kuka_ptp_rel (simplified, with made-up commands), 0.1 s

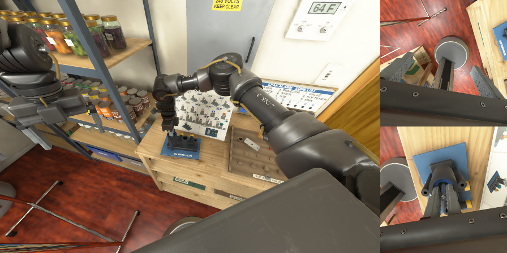R joints 95 6 -112 75 -70 10 99, 578 -83 975, 0 0 -100, 88 -48 0, 12. L joints 150 13 -139 116 -47 47 -165, 436 196 1244, -10 10 -99, 25 -96 -13, 110. Torso joints 828. Head -20 48. Camera 125 -27 1522, 63 -23 -74, -34 -94 0

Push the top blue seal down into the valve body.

R: PTP_REL {A1 -0.12, A2 -0.18, A3 -0.06, A4 -0.31, A5 0.06, A6 0.03, A7 -0.11}
L: PTP_REL {A1 -0.04, A2 -0.02, A3 -0.03, A4 -0.07, A5 0.00, A6 0.01, A7 -0.05}
